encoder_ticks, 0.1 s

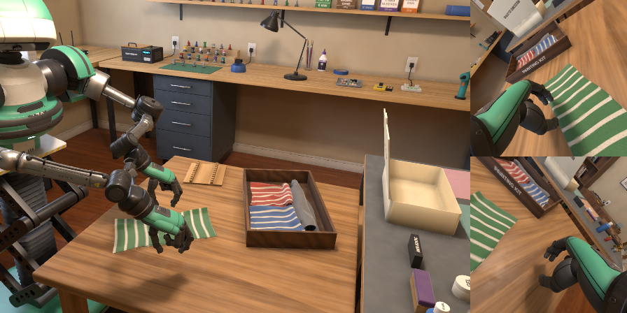R joints 100 28 -111 63 102 -34 -4, 682 -115 828, 1 1 -100, 81 58 1, 36, tips 15 21 124, 24 72 125, 7 72 125, -10 41 66, -22 39 59. L joints 68 28 -76 101 25 -101 99, 530 81 808, 1 1 -100, -82 -57 -1, 36, tips 15 -21 125, 24 -72 126, 6 -72 125, -10 -40 66, -22 -39 59. Torso joints 214. Base. Camera 1109 -728 1425, -36 84 -42, 91 41 4
3181,2372,783,2769,3213,1665,2005,36,15,21,124,24,72,125,7,72,125,-10,41,66,-22,39,59,2822,2361,1180,3198,2338,895,3179,36,15,-21,125,24,-72,126,6,-72,125,-10,-40,66,-22,-39,59,214,0,0,2048

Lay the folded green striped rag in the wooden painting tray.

3157,2354,809,2740,3236,1655,1942,36,14,21,124,24,72,125,7,72,125,-10,41,66,-21,40,59,2812,2335,1182,3171,2332,876,3211,35,15,-21,125,24,-72,126,6,-72,125,-10,-40,66,-21,-39,59,214,0,0,2048
